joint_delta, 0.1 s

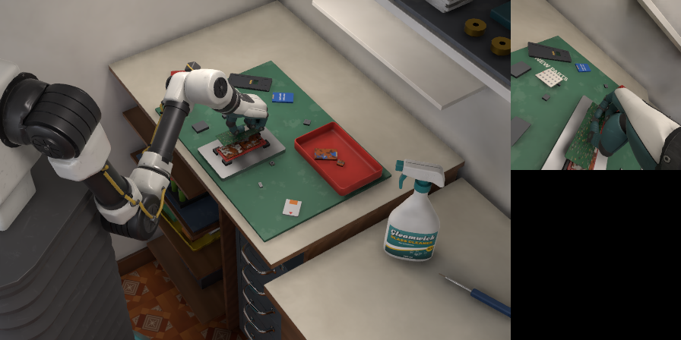R joints 11 6 104 -16 -84 34, 473 -320 941, 0 0 -100, 81 -59 0, 2, tips 18 34 107, 18 56 108, 6 45 62, -10 43 56, -22 42 51. Torso joints 442. Base. Camera -716 -800 2172, 64 25 -73, 35 -94 -1

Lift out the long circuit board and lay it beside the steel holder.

R556453399453547504498t500508495i502491495m500499501r500500500l501499501 B500500500
